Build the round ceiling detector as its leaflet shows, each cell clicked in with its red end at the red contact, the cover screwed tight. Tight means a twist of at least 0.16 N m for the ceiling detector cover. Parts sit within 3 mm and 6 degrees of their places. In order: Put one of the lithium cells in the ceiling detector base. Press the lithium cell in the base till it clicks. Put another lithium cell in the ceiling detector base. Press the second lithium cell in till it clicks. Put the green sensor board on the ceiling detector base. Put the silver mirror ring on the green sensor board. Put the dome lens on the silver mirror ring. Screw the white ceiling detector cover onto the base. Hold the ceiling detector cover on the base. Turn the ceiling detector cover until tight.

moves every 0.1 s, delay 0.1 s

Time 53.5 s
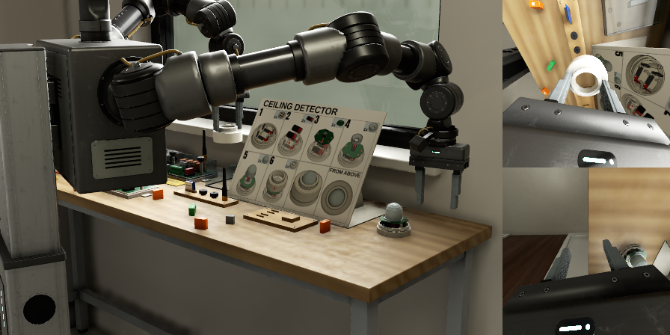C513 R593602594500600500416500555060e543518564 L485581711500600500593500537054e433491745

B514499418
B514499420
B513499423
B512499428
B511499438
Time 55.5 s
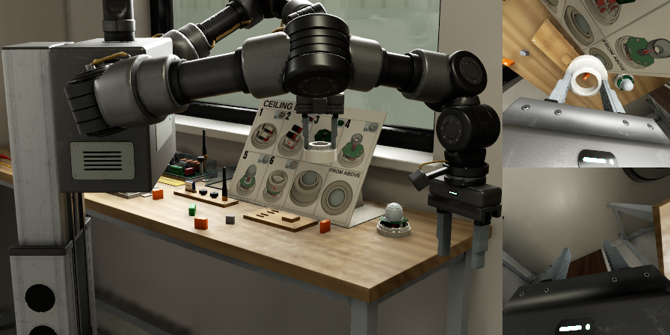C513 R581602518500600500448500586060e521518509 L540585661500600500599500483054e510492713

L543520458500515500500e527513448
L548521467500514499500e523515450
L553520475500512499500e520518453
L556521484500508499500e519523457
L557520490e517529461
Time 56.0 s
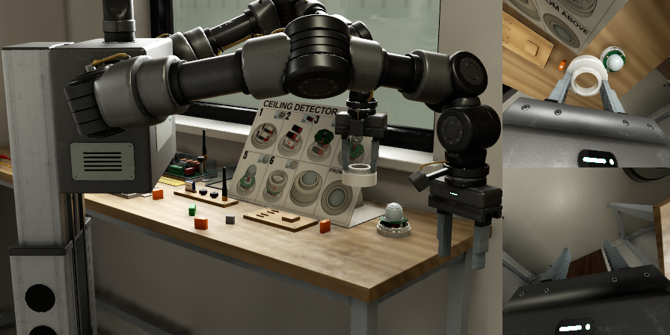C513 R581602518500600500448500586060e521518509 L562594643499600500592501461054e523500689

L549519495e514530467
L536516498e510527474
L520509499
hold
L501499501
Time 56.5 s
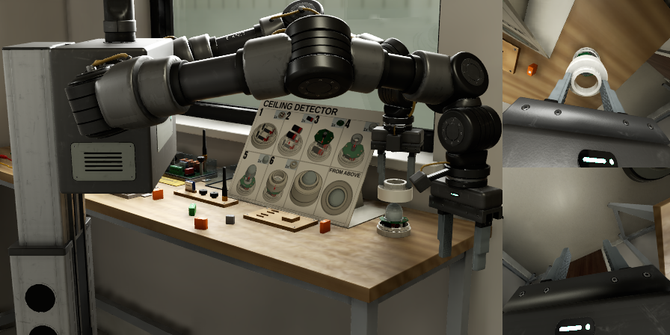C513 R582602518500600500448500586060e521519509 L580602641500600500591500459054e529512673

hold
hold
L500510501
L499519502
L499527502
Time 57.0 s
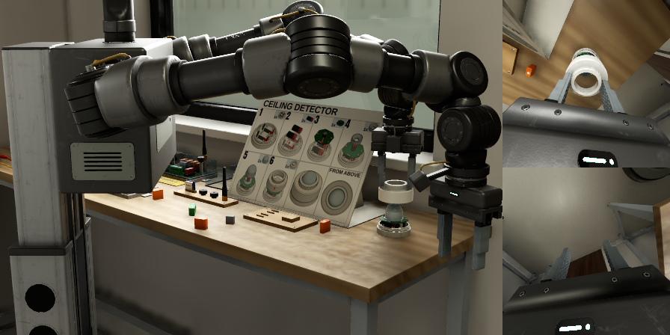C513 R581602518500600500448500586060e521518510 L580604641500600501591500459054e530513673

L500527501
L500524501
L499519500e504519502
L499514500e503516503
L500510500e502511501
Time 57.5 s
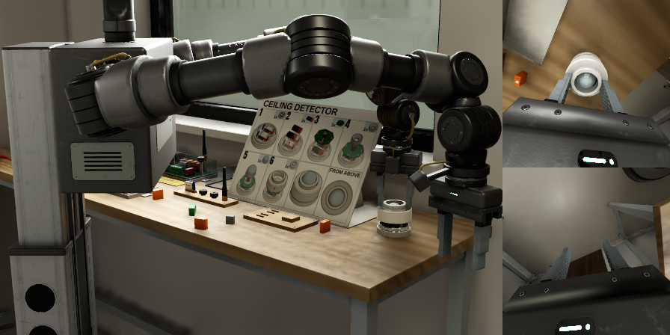C513 R581602518500600500448500586060e521518509 L580615642500600501591500459054e532522674

L500506501e501505499
Le500501500
hold
hold
hold
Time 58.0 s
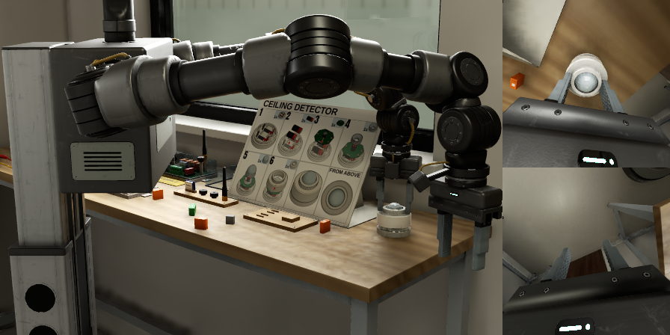C513 R581602518500600500448500586060e521519509 L580618642500600501591500459054e532524674

L500503500499508500500
L500506500500518500500
L500506500500536500500e500501499
L500506500500549500500e501505499
L500506500500558501500e500503502
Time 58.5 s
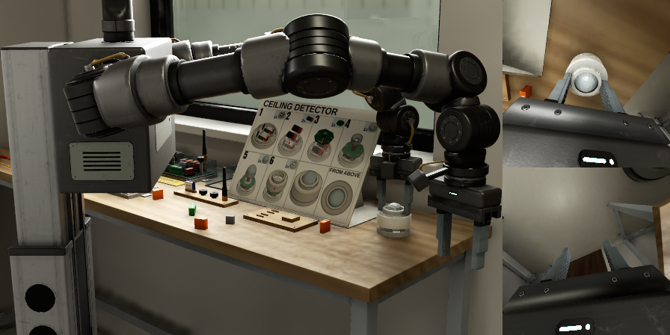C513 R581602518500600500448500586060e521518509 L580618642500600500574500433053e532524674

L500505500500560501500e500502502
L500505500500561500500e500501501
L500505500500561501500e500502501
L500505500500560501500e501505499
L500505500500560501500e500502500
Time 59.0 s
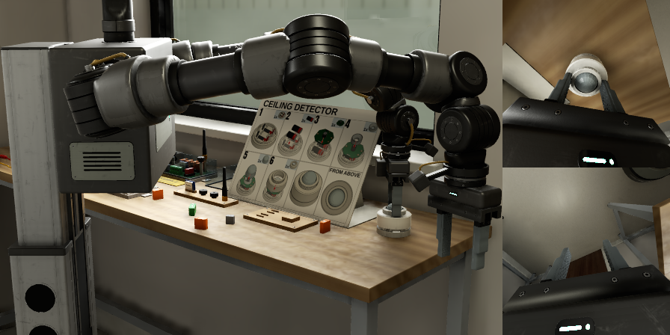C513 R581602518500600500448500586060e521519510 L580618642500600500484500401053e532524674

L500505500500560500500e500501501
L500505500500560500500e500501500
L500505500500561501500e501505499
L500505500500560501500e501504498
L500505500500560500500e500501501
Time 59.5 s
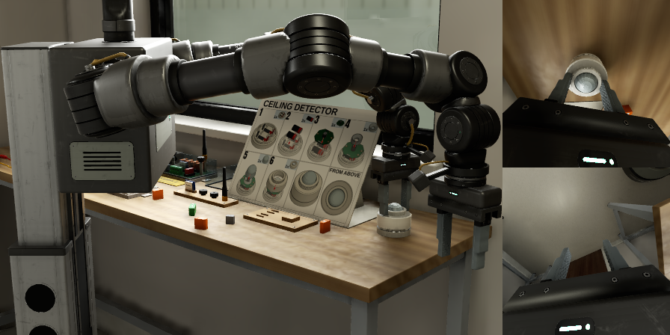C513 R581602518500600500448500586060e521518510 L580618642500600500408500460053e532524674

L500504500500560500500e500501500
L500504500500560500500e500500498
L500504500501558500500
L500502500500546500500
L500500500500532500511
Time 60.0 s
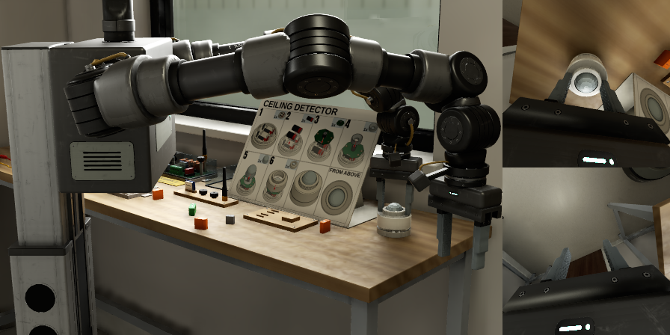C513 R581602518500600500448500586060e521518509 L580618642500600500416500554053e532523673

L500499500500516500500
L500499500500507500500
hold
L499499500500499500500
L500499500500492500500
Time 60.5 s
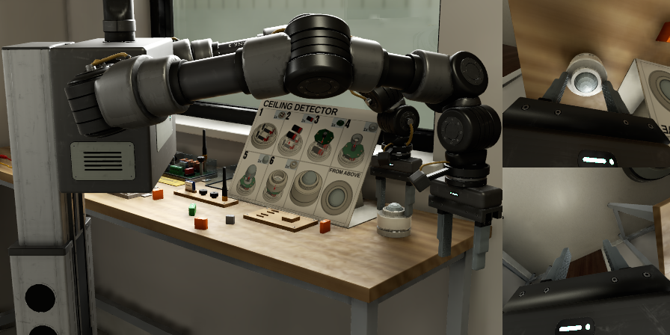C513 R581602518500600500448500586060e521518509 L580618642500600500429500570064e532521672

L500498500500482500500
L500499500500465500500
L500499500500449500500
L500501500500440500500
L500500501500439500500
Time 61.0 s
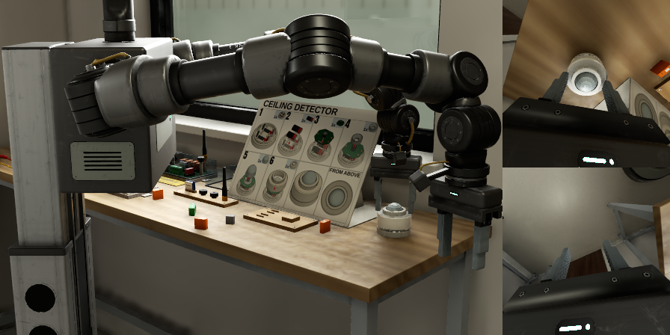C513 R581602518500600500448500586060e521518509 L580618642500600500403500524064e532523674

L499500500500439500500
L499500500500439500500
L499500500500438500500e501510501
L500500501500439500500e500504501
L500500500500439500500e500500499
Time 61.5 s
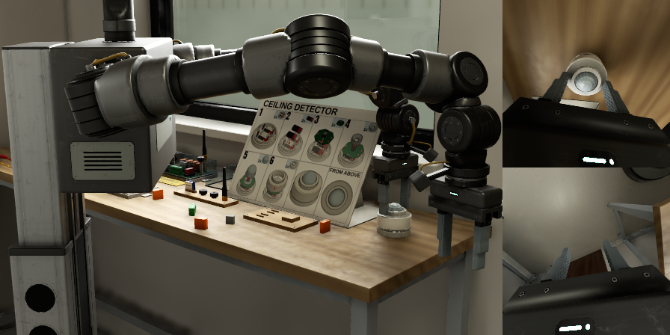C513 R581602518500600500448500586060e521518509 L580618642500600500430500429064e533529676

L500500500500439500500
L500499500500438500500e500500500
L499501500500439500500e500500499
L500500500500439500500e500498498
L500499500500438500500e500498499
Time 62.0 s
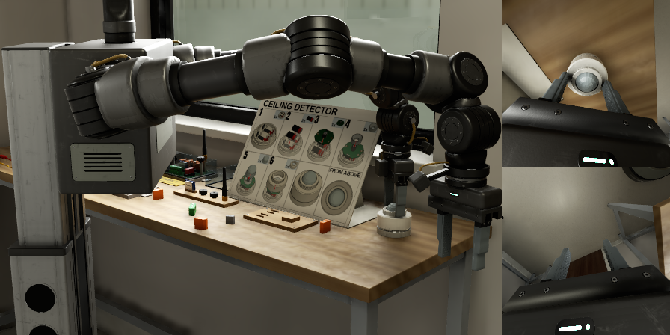C513 R581602518500600500448500586060e521519510 L580618642500600500525500403064e533530676

L500500500500439500500
L500500500500441500500e500500500
L500501500500454500500
L500501500500469500500
L499502500500484500500
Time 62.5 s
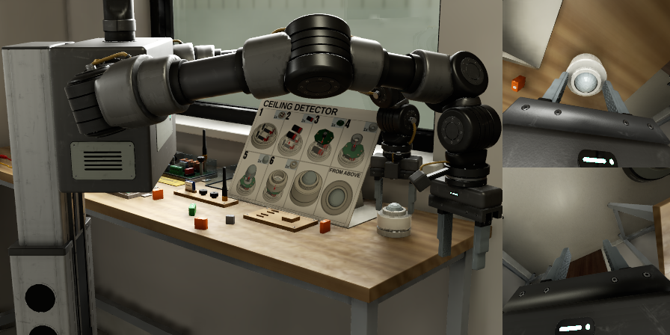C513 R581602518500600500448500586060e521518509 L580618642500600500592500460064e533530676

hold
hold
L500500500500500500460
L500500500500500500460
L499500500500500500460
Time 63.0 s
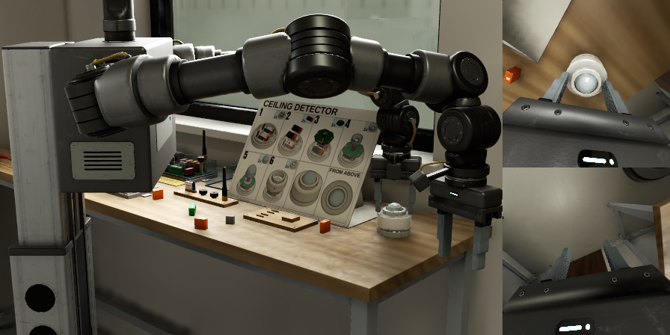C513 R581602518500600500448500586060e521518509 L580618642500600500595500469056e533531676

L499500500500500500490
L500500500500502500490
L500503500500508500490
L500505500500518500500
L500506500500535500500
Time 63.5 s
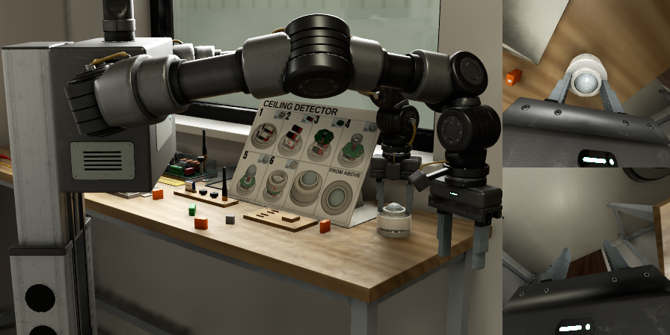C513 R581602518500600500448500586060e521518509 L580618642500600500593500463053e533531676

L500506500500551500500e499489496
L500506500500561500500e499488494
L499506500500563500500e499489495
L499506500500563500500e499493498
L499506500500562500500e500499498
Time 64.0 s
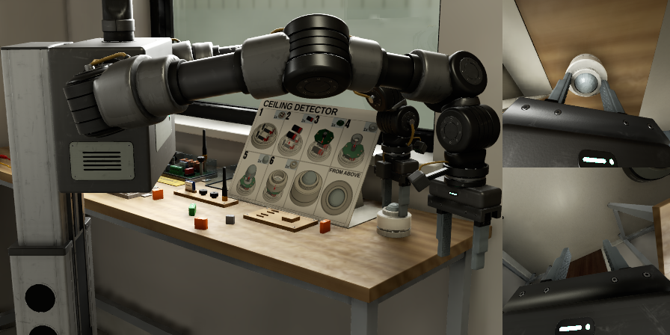C513 R581602518500600500448500586060e521518509 L580618642501600500531500405053e532526674

L499506500501562500500e500501500
L499505501500563501500e501504498
L499505501500562501500e500502500
L499505501501563500500e500502500
L499505501501562500500e500501500
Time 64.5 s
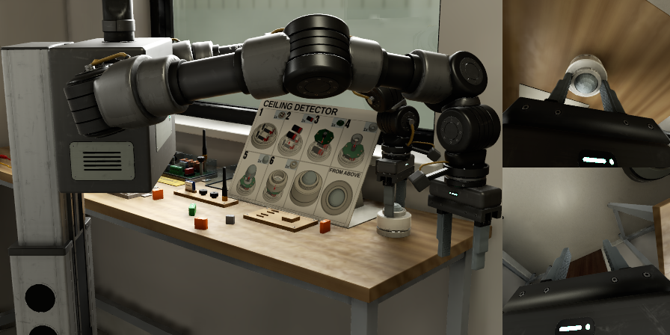C513 R581602518500600500448500586060e521518509 L580619641500600500435500424053e532525674

L500505501501562500500e501504498
L500505501501562500500e501504498
L500505501501563500500e501505499
L500505501500563500500
L500504501500561500500
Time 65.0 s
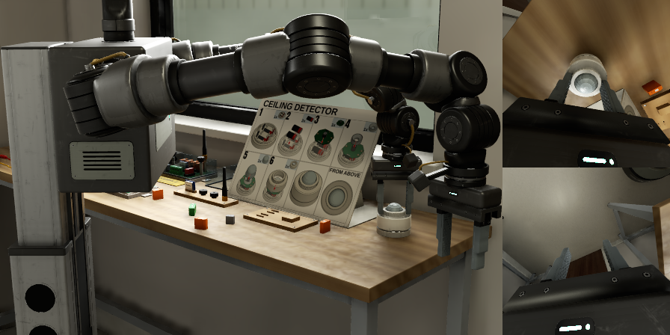C513 R581602518500600500448500586060e521518509 L580619641500600500402500518053e532525674

L500502501500547500500
L500500501500532500511
L501500501500516500500
hold
hold
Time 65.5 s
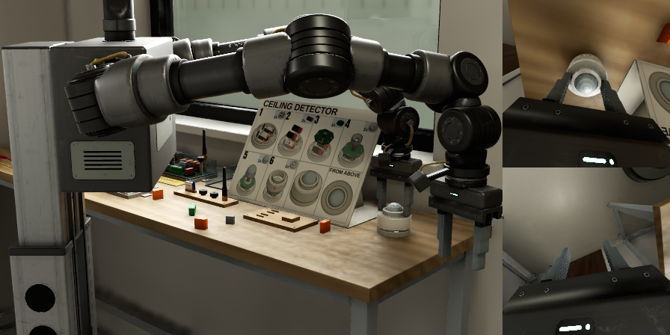C513 R581602518500600500448500586060e521518509 L580619642500600500428500570064e532521673

hold
hold
L499499500500492500500
L500498500500482500500
L500498500500464500500
L500499500500450500500
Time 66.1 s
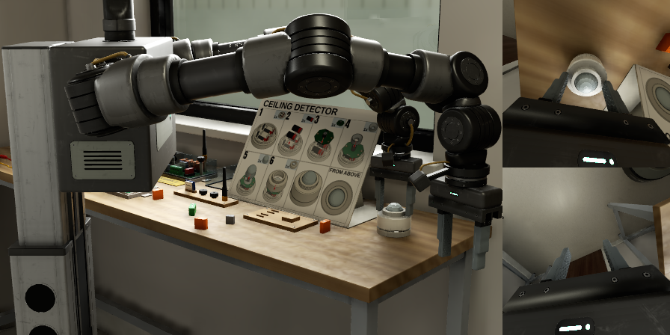C513 R581602518500600500448500586060e521518509 L580618642500600500418500558064e532522673

L499500500500441500500
L500500501500439500500
L500500500500438500500
L500500500500439500500
L499500500501439500500
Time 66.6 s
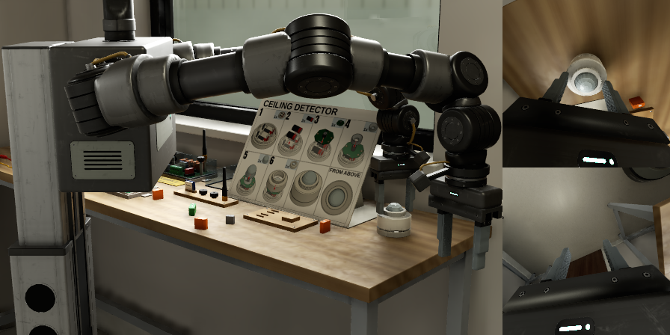C513 R581602518500600500448500586060e521518509 L580618642500600500407500464064e533528676

L500500500500438500500e500504501
L500500500500439500500e500500500
L500500500500439500500e500498500
L499500500500438500500e500500500
L500500500500439500500e500500500
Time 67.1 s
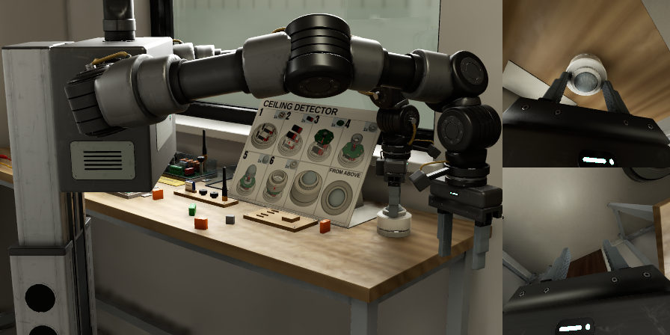C513 R581602518500600500448500586060e521518509 L580618642500600500484500401064e533530676

L500499500500439500500e500501501
L500499500500438500500e500500499
L499501500500438500500e500500500
L500500500500440500500e500499500
L500501500500453500500
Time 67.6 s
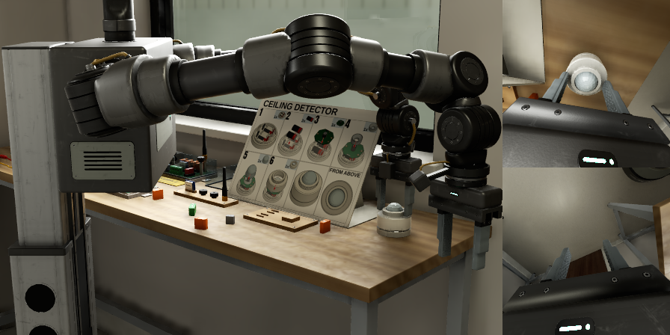C513 R581602518500600500448500586060e521518509 L580618642500600500577500436064e533530676

L500501500500469500500
L500501500500485500500
hold
hold
L499500500500500500460
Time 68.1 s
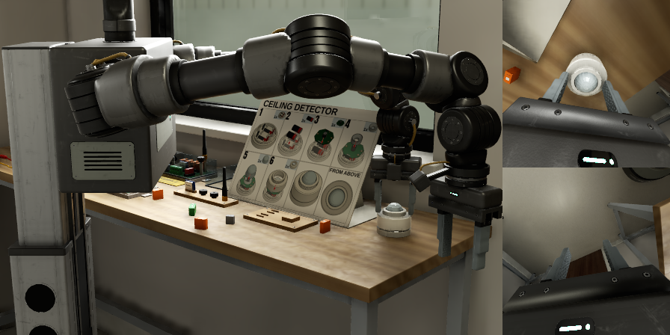C513 R581602518500600500448500586060e521518509 L580619642500600500595500469064e533531676

L499500500500500500460
L500500500500500500460
L500500500500500500490
L500501500500501500490
L500503500500508500490
L500506500500518500500
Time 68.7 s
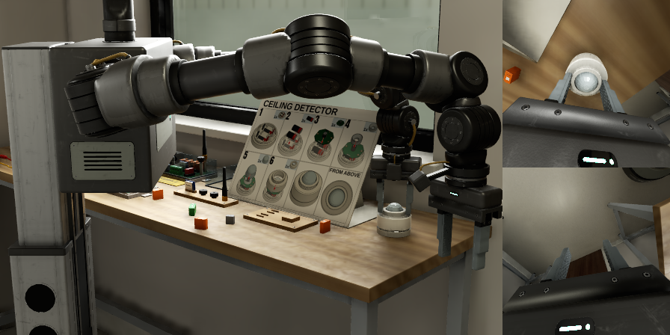C513 R581602518500600500448500586060e521518509 L580619642500600500595500469053e533531676

L500507500500536500500
L500507500500551500500e499489497
L500507500500560500500e499488495
L500506500500562500500
L500506500500562500500
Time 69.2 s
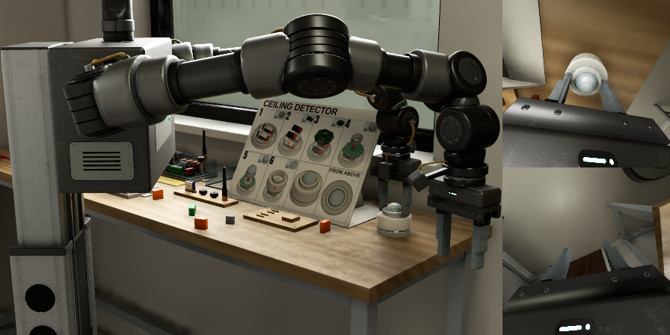C513 R581602518500600500448500586060e521519509 L580619642500600500559500419053e532527675

L500506500500562500500e500498496
L500506500500563500500e500502500
L500506500500562500500e501506499
L500506500500562500500e501505499
L500506499500563500500e501505499
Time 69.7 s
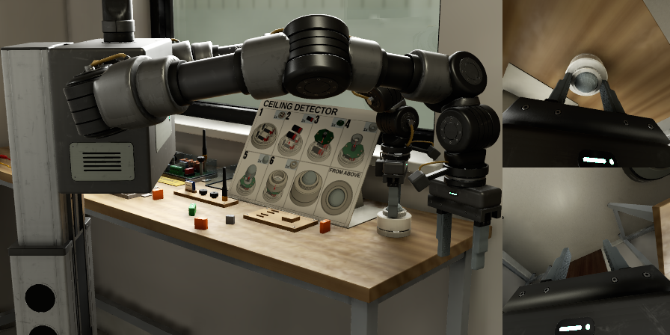C513 R581602518500600500448500586060e521519509 L580619642500600500461500408053e532525674

L500506499500563500500e500501500
L500506499500562500500e500501499
L500506499500562500500e500501500
L500506500500562500500e501506500
L500505500500563500500e500500500
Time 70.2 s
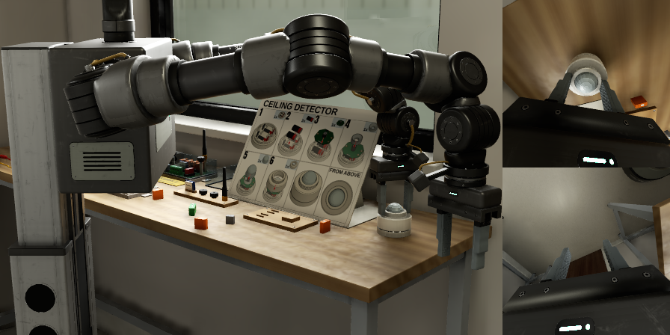C513 R581602518500600500448500586060e521519509 L580619642500600500401500486053e532524674

L499505500500560500500e500497497
L499503500500547500500e499492496
L499501500500533500511
L499500500500517500500
L500500500
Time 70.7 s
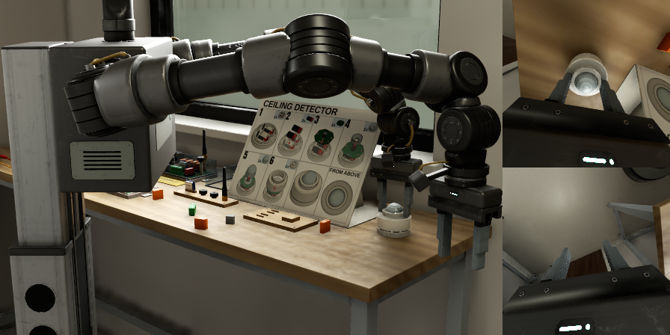C513 R581602518500600500448500586060e521518509 L580619642500600500424500565055e532522672

hold
L500500500500499500500
L499499500500492500500
L500498500500482500500
L500498500500466500500
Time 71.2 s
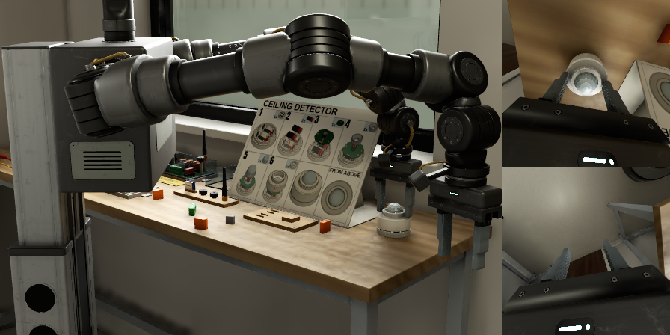C513 R581602518500600500448500586060e521518509 L580619642500600500426500568064e532522672

L500500500500453500500
L500500500500445500500
L500500501500442500500
L500500501500443500500
L500500500500442500500
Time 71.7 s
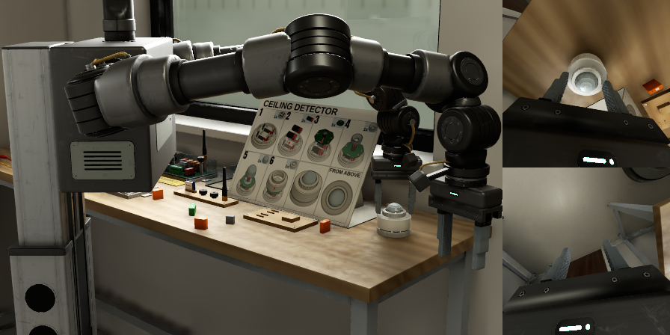C513 R581602518500600500448500586060e521518509 L580619642500600500400500498064e532526675

L499500500501443500500
L499500500501443500500e501506502
L500500500500443500500e500501500
L500500500500445500500
L500501500500455500500e500500500
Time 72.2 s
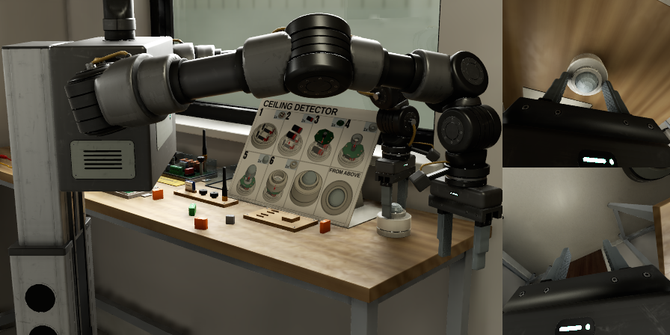C513 R581602518500600500448500586060e521518509 L580619642500600500445500417064e533530676

L500501500500470500500
L500501500500485500500
L499501500500494500500
L500500500
L500500500500500500460
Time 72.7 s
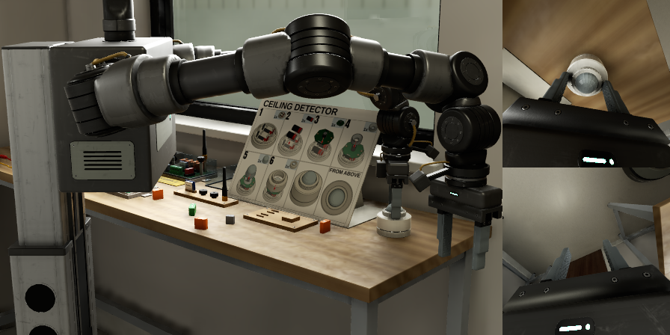C513 R581602518500600500448500586060e521518509 L580619642500600500489500401064e533531676

L500500500500500500460
L500500500500500500460
hold
L500500500500501500490
L500500500500501500490
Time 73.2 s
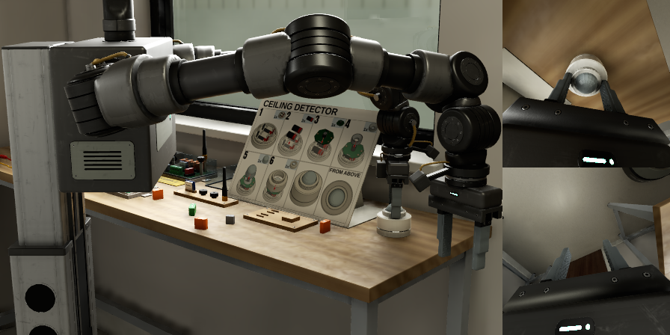C513 R581602518500600500448500586060e521518509 L580619642500600500489500401054e533531676

L500500500500500500490
hold
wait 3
L499504500500508500500
L499509500500516500500
L499513500500522500500
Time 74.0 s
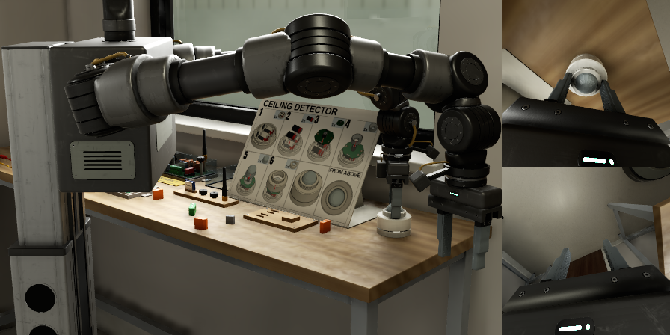C513 R581602518500600500448500586060e521518509 L580619642500600500486500401053e533531676

L500517500500524500500
L500518500500534501500e500501495
L500518501500545501500e500497496
L499517501501553501500
L499516501501554501500e500501497
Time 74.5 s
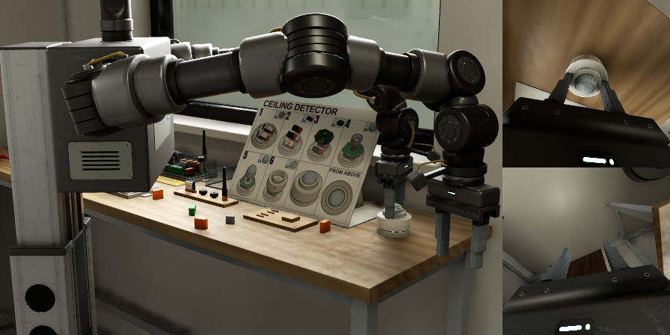C513 R580602518501600500448500586060e521518509 L580620642501600500440500420054e533528674

R503502501 L500516501501555501500e500505498
L500516501501555501500e501508499
L500516501501554500500e501507500
L500516501501554500500e501506498
L500516501501554500500e500501496
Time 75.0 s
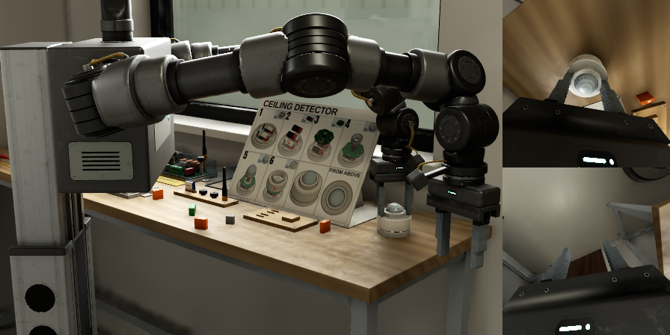C513 R581601518501600500448500586060e521518510 L580620641500600500400500496053e532526674

L500516501501553500500
L500516501500543500500
L500516501500530500500
L500516501500517500500
hold
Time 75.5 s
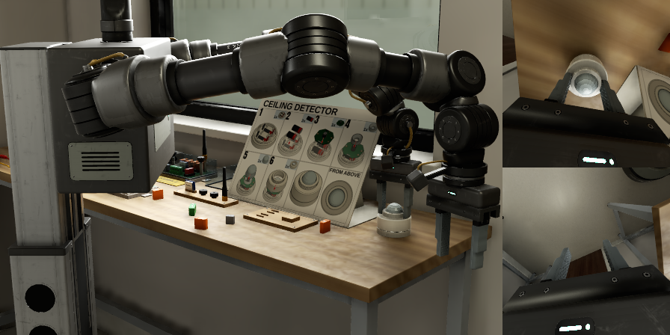C513 R581602518501600500448500586060e521518510 L580620642500600500424500565053e532523672

hold
hold
L500509501
L500503501
L500501501
L500499501500501500510
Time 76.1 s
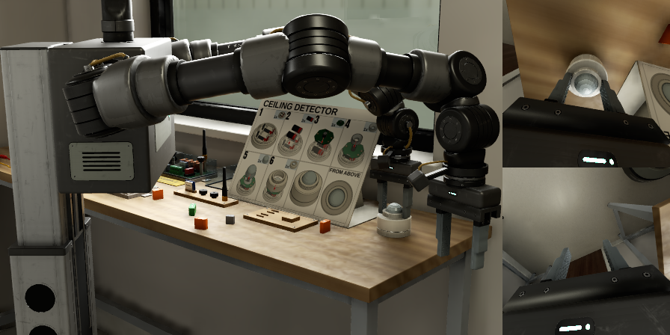C513 R581602518500600500448500586060e521519510 L580620641500600500428500569053e532522672

hold
hold
hold
L500498500
L500488500
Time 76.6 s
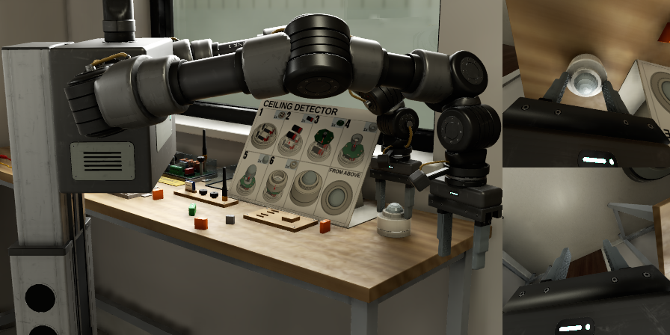C513 R581602518500600500448500586060e521518510 L580620642500600500429500570063e532521672

L500474500
L499457501
L497445502
L493441507
L487446512500500500513
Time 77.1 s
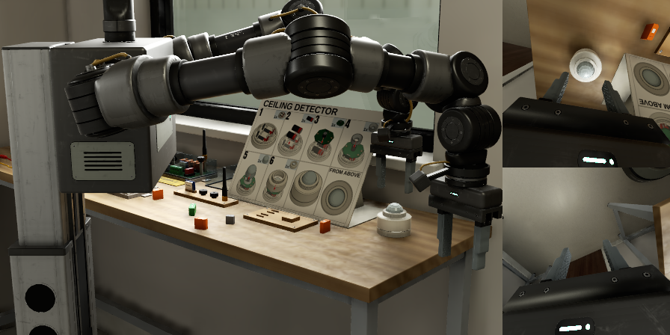C513 R581602518500600500448500586060e521518510 L580602642500600500429500570063e529511674

L479463522
L473479529
L472496529
L478503524
L487505514
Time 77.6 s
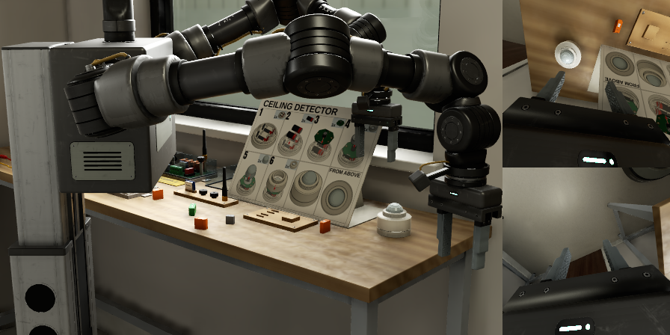C513 R581602518500600500448500586060e521518510 L569589653501600500429501570076e522496688

L495502505
hold
hold
hold
hold
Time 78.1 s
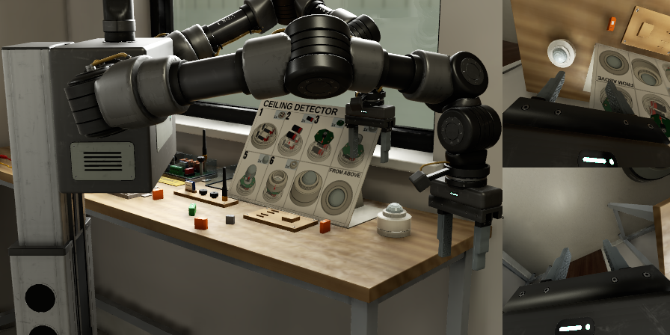C513 R581602518500600500448500586060e521518510 L567590656500600500429500570076e521496693

hold
hold
hold
hold
hold
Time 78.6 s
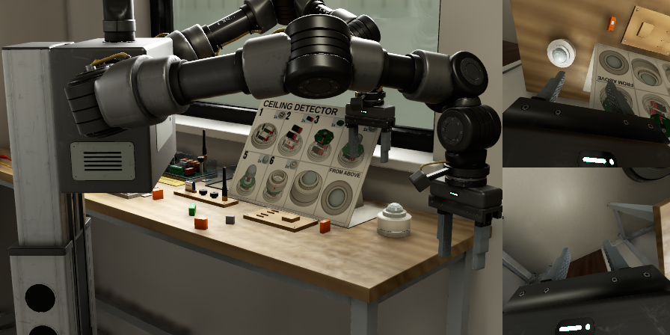C513 R581602518500600500448500586060e521518510 L567590656500600500429500570076e521496693

hold
hold
hold
hold
hold
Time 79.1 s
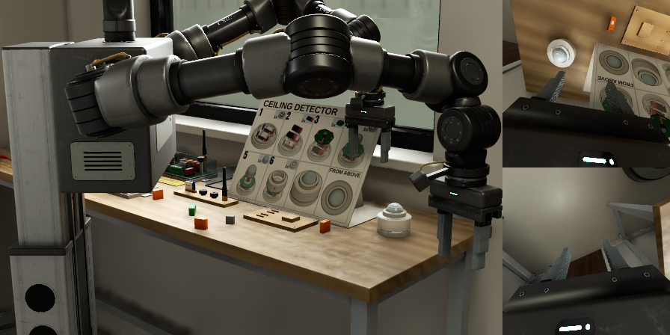C513 R581602518500600500448500586060e521518510 L567590656500600500429500570076e521496693

done
